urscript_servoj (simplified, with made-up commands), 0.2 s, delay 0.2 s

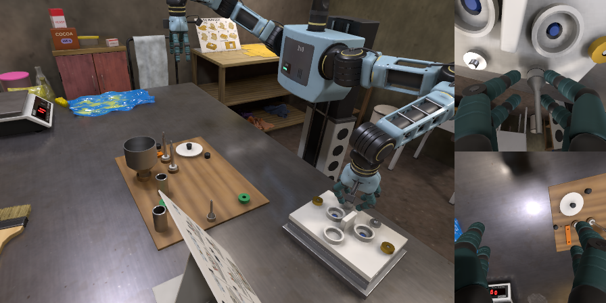R joints 123 30 -107 74 -63 99 132, 526 -169 334, 0 0 -100, 0 100 0, 112, tips 19 -66 131, 19 66 131, -19 66 131, -19 -66 131. L joints 77 118 -93 113 -81 91 -62, 199 505 93, -28 -19 -94, 56 -83 0, 28, tips 19 24 131, 19 -20 131, -19 -21 131, -19 21 131. Torso joints 676. Base. Camera 726 912 578, -30 -79 -53, -94 33 4
right: servoj([2.1536, 0.5263, -1.8613, 1.2903, -1.0974, 1.7274, 2.2994])
right: rq_move(0)
right: set_thumb([0.019, -0.066, 0.131])
right: set_index([0.019, 0.066, 0.131])
right: set_middle([-0.019, 0.066, 0.131])
right: set_ring([-0.019, -0.066, 0.131])
left: servoj([1.3435, 2.0564, -1.6292, 1.9739, -1.4129, 1.5925, -1.0846])
left: rq_move(192)
left: set_thumb([0.019, 0.024, 0.131])
left: set_index([0.019, -0.020, 0.131])
left: set_middle([-0.019, -0.021, 0.131])
left: set_ring([-0.019, 0.021, 0.131])
set_torso([0.676])
set_base([0.000, 0.000, 0.0000])

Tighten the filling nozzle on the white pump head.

right: servoj([2.1522, 0.5228, -1.8616, 1.2862, -1.0975, 1.7277, 2.2982])
left: servoj([1.3369, 2.0551, -1.6299, 2.0084, -1.4124, 1.5852, -1.0514])
left: rq_move(197)
left: set_thumb([0.018, 0.020, 0.131])
left: set_index([0.019, -0.021, 0.131])
set_base([0.000, 0.000, 0.0014])
